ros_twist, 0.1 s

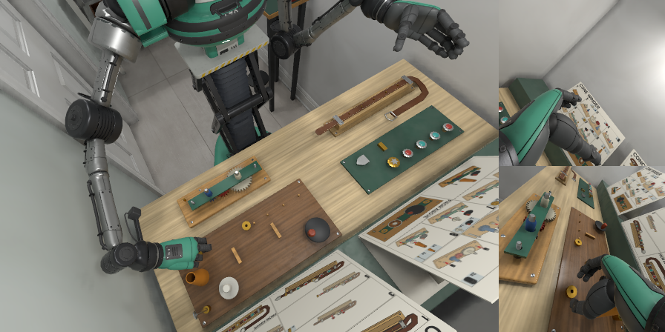R 507 -409 57, -2 -1 -100, 34 94 -1, 41, tips 15 19 125, 23 75 125, 6 75 125, -10 40 67, -21 39 60. L 486 260 391, 80 -60 -5, -60 -80 -2, 96, tips 15 12 123, 21 -106 124, 4 -106 125, -13 -107 122, -28 -104 102. Base. Camera 684 -247 770, -40 14 -91, 51 86 -9

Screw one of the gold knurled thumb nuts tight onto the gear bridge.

right_twist: {linear: {x: 0.005, y: -0.001, z: -0.004}, angular: {x: 0.00, y: 0.00, z: 0.00}}
right_gripper: {position: 0.041}
right_thumb: {thumb_x: 0.000, thumb_y: 0.000, thumb_z: 0.000}
right_index: {index_x: 0.000, index_y: 0.000, index_z: 0.000}
right_middle: {middle_x: 0.000, middle_y: 0.000, middle_z: 0.000}
right_ring: {ring_x: 0.000, ring_y: 0.000, ring_z: 0.000}
right_little: {little_x: 0.000, little_y: 0.000, little_z: 0.000}
left_twist: {linear: {x: 0.000, y: 0.000, z: 0.000}, angular: {x: 0.00, y: 0.00, z: 0.00}}
left_gripper: {position: 0.096}
left_thumb: {thumb_x: 0.000, thumb_y: 0.000, thumb_z: 0.000}
left_index: {index_x: 0.000, index_y: 0.000, index_z: 0.000}
left_middle: {middle_x: 0.000, middle_y: 0.000, middle_z: 0.000}
left_ring: {ring_x: 0.000, ring_y: 0.000, ring_z: 0.000}
left_little: {little_x: 0.000, little_y: 0.000, little_z: 0.000}
cmd_vel: {linear: {x: 0.000, y: 0.000}, angular: {z: 0.00}}
